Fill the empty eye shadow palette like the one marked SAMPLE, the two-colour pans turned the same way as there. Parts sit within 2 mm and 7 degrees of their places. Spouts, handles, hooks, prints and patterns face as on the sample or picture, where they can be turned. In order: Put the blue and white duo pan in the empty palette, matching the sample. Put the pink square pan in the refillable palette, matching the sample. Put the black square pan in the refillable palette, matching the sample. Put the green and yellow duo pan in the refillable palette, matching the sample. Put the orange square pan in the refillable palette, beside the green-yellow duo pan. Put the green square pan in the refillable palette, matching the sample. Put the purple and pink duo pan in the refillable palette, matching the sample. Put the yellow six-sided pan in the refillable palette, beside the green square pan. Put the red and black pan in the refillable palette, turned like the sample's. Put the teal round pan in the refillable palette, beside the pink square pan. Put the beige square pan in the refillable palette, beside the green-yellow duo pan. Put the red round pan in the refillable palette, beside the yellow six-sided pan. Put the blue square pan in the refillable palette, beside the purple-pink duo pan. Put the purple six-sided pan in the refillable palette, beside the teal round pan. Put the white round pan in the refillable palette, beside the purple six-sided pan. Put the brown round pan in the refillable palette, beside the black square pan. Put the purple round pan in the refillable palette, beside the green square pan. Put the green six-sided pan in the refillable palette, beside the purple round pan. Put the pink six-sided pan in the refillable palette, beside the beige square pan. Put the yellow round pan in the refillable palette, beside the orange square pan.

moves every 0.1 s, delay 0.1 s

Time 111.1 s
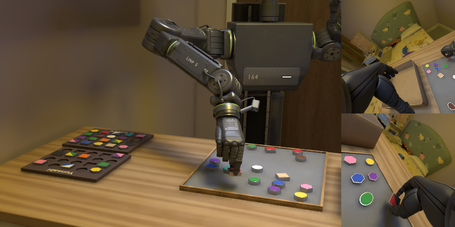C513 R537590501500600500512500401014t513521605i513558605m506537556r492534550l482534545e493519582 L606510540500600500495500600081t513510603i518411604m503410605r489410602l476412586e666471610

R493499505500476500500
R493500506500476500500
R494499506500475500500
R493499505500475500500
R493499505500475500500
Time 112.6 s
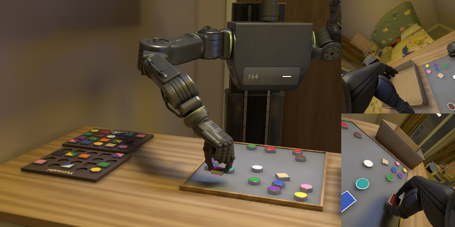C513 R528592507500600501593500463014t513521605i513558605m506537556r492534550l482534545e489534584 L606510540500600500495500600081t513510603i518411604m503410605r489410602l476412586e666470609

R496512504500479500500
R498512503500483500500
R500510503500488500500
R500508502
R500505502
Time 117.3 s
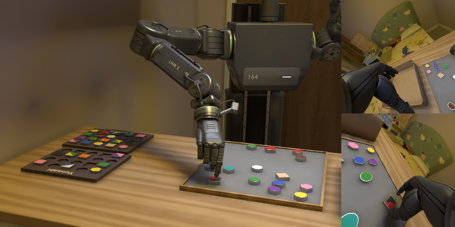C513 R527593508500600500503500400022t512515605i512564605m506537562r492534556l482533550e485521588 L606510540500600500495500600081t513510603i518411604m503410605r489410602l476412586e666471609

R501501500500519500500
R501504501500514500500
R501505501500509500500
R500505502
hold
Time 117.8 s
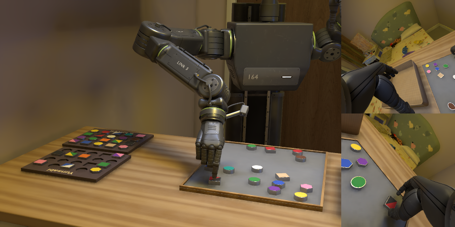C513 R528594507500600500484500401022t512515605i512564605m506537562r492534556l482533550e487522586 L606510540500600500495500600081t513510603i518411604m503410605r489410602l476412586e666471610

hold
R501500501
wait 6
R501498501
hold
hold
R501499501
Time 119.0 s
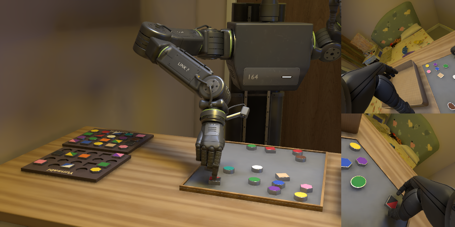C513 R528595507500600500483500401022t512515605i512564605m506537562r492534556l482533550e487522586 L606510540500600500495500600081t513510603i518411604m503410605r489410602l476412586e666471610

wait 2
R501504500500501500500
R501507500t500502500i500497500
R500509500t501505500i501496500m500500499r500500499
R500508500t500502500i500498500m499500500r499500500
R500505501t500504500i500497500
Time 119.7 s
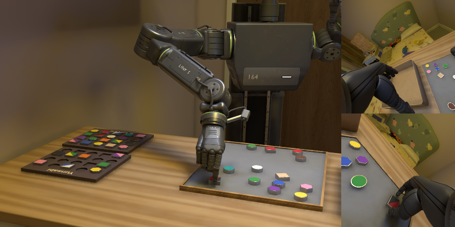C513 R528597507500600500483500402018t513518605i513561605m505536562r492534555l482533550e488524585 L606510540500600500495500600081t513510603i518411604m503410605r489410602l476412586e666471610

Rt500499500i499500500
Ri500501500
Rt500502500i500497500r501500500
Rt500505500i500495500
hold
Rt500501500i500499500
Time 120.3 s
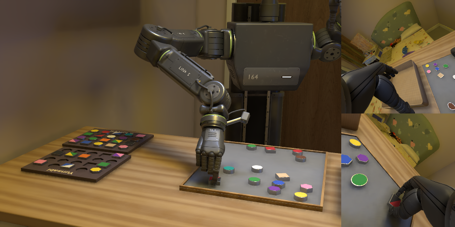C513 R528598507500600500482500402014t512520605i513559606m505536562r492534556l482533550e488524585 L606510540500600500495500600081t513510603i518411604m503410605r489410602l476412586e666471610

Rt501505499i501494499m500500499r500500499l500500499
Rt501506498i501493498m501500497r500500497l500500498
Rt501507498i501492498
Rt500507499m500500497l501500498
Rt500507499i500494499m500500497r500500498l501501498
Rr500500498
hold
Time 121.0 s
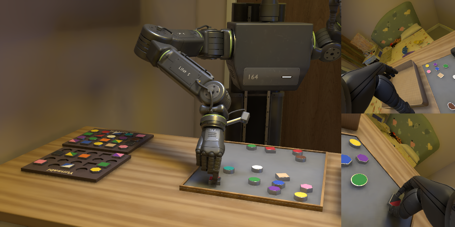C513 R528598507500600500482500402014t513521605i513558605m505536558r492534552l482534547e488524585 L606510540500600500495500600081t513510603i518411604m503410605r489410602l476412586e666471610

Rm500501499r499501498l500500499
hold
R501496501
R501491501
R498485502
R492481504500501500500
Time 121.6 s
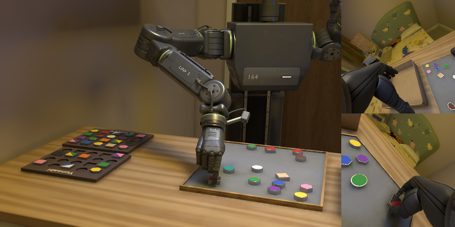C513 R528596507500600500482500402014t513521605i512558605m505537556r491535550l482534545e487523585 L606510540500600500495500600081t513510603i518411604m503410605r489410602l476412586e666471610

R483481507500502500500
R471482512500503500500
R458486516500503500500
R447492520500504500500e468499532
R440496523500504500500e467501536
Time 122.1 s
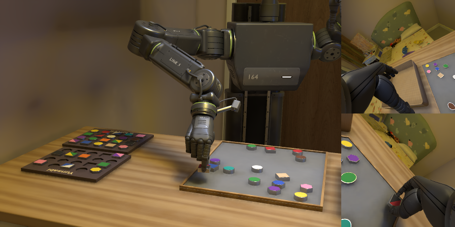C513 R518590511500600500479500402014t513521605i512558605m505537556r491535550l482534545e478521594 L606510540500600500495500600081t513510603i518411604m503410605r489410602l476412586e666471609

R436499525500504500500e468502539
R435499525500504501500
R435499525
R435499525501504501500
R435500525501504500500
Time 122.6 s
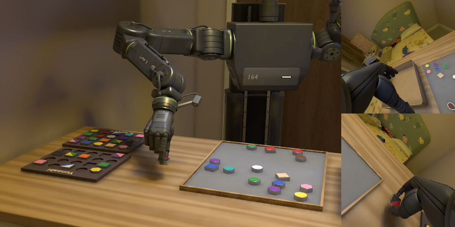C513 R489590521500600500474500403014t513521605i512558605m505537556r491535550l482534545e466523611 L606510540500600500495500600081t513510603i518411604m503410605r489410602l476412586e666471609

R435499525500504500500
R435499525500504500500
R436499525500504500500
R438499524500504501500
R444501522500503501500
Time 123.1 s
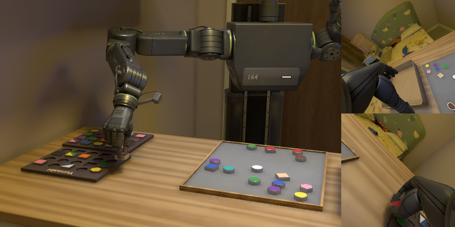C513 R465590530501600500469500405014t513521605i512558605m505537556r491535550l482534545e460528626 L606510540500600500495500600081t513510603i518411604m503410605r489410602l476412586e666471609

R452506519500503501500
R464509515500503500500
R476509510
R487508506
R494507503500501501500
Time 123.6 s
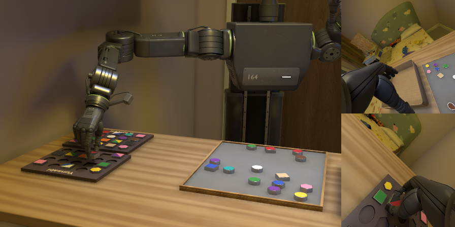C513 R448592536501600500466500406014t513521605i512558605m505537556r491535550l482534545e458530631 L606510540500600500495500600081t513510603i518411604m503410605r489410602l476412586e666471609

R498505502
R500503501
hold
hold
hold
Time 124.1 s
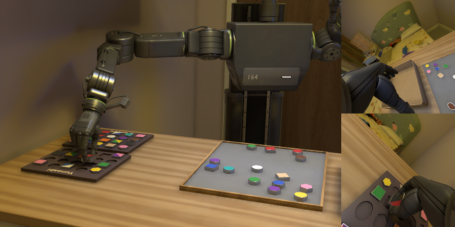C513 R447595537500600500465500406014t513521605i512558605m505537556r491535550l482534545e458530631 L606510540500600500495500600081t513510603i518411604m503410605r489410602l476412586e666471609

hold
R502503501500499500500
R502506501500498500500
R502507501
R502506501
R501504501t499507499i501493499
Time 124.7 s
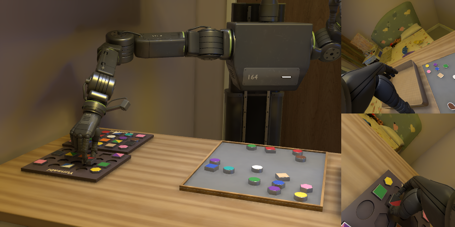C513 R447597537500600500466500406014t513521605i512558605m505537556r491535550l482534545e459530631 L606510540500600500495500600081t513510603i518411604m503410605r489410602l476412586e666471609

R501503501
hold
hold
hold
Rt500503499i501496499
Rt500499500i500499500
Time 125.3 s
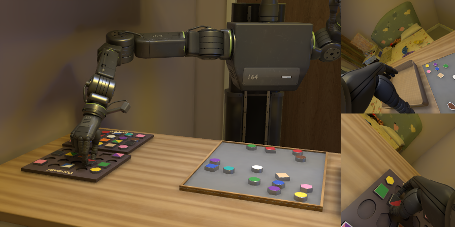C513 R447598537500600500467500406014t512521605i512558606m505537556r491535550l482534545e459530630 L606510540500600500495500600081t513510603i518411604m503410605r489410602l476412586e666471609

Ri500501500
Rt500499500i500502500
Rt500498500i500503500
Rt500497500i500504500
Rt500495500i500506500
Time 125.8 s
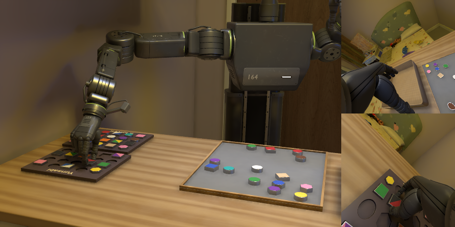C513 R447598537500600500467500406017t512519605i513559605m505537556r491535550l482534545e459530630 L606510540500600500495500600081t513510603i518411604m503410605r489410602l476412586e666471609

Ri500506500
Rt500496500i500505500
Rt500499500
R501498501t500501500i499500500m500500502r500500501l500500501
R501496501i500498500
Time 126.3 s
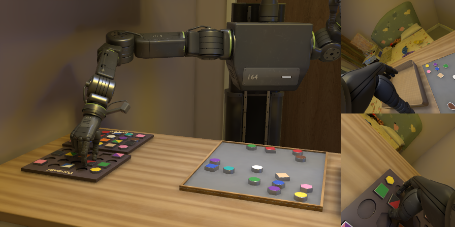C513 R447598537500600500467500406025t512514605i513566605m505537556r491535550l482534545e459530630 L606510540500600500495500600081t513510603i518411604m503410605r489410602l476412586e666471609

R501492502
R501487502t500501500i500498500m500499502r500500502l500500501
R504483501500499500500t500499500i501500500m500499503r500499503l500500501
R510480500i500501500m500500503r500499504l500500501
R521481498500498500500t501499500i500501500r500499502l500500501
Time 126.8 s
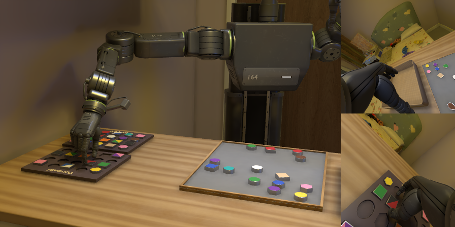C513 R448594537500600500467500406022t512515605i513563605m505536560r491534553l482534547e458530632 L606510540500600500495500600081t513510603i518411604m503410605r489410602l476412586e666471609

R534485497500498500500m500500502r500500502l500500501
R548491496500497500500l500500501
R561495494500497500500i500499500
R569498493500496500500l501500501
R574498492500496500500e508493474
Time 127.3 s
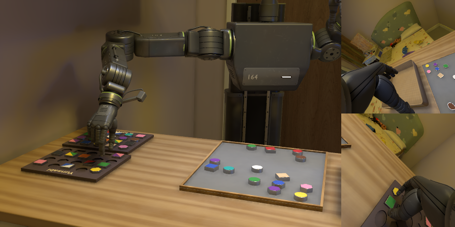C513 R464590535500600500470500405023t513515605i513564605m505536563r491534556l481534549e459529629 L606510540500600500495500600081t513510603i518411604m503410605r489410602l476412586e666471609

R575498492500496500500e509491471
R575499493500496499500l500499501e512490465
R575499493e516490460
R575499493499497499500e518490459
R575499493499496500500e523491455
